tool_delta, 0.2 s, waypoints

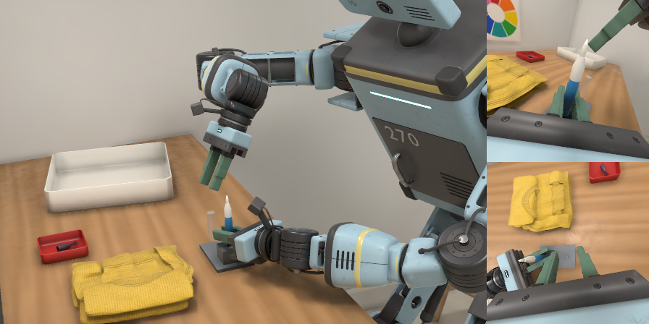R -105 592 1539, -42 86 -28, -49 4 87, 36. L -83 678 1467, -71 13 69, 70 0 71, 14. Base. Camera 739, -2 34 94, 100 6 0

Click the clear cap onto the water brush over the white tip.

R483523522504507490500 L500500500500500500486 B500500500
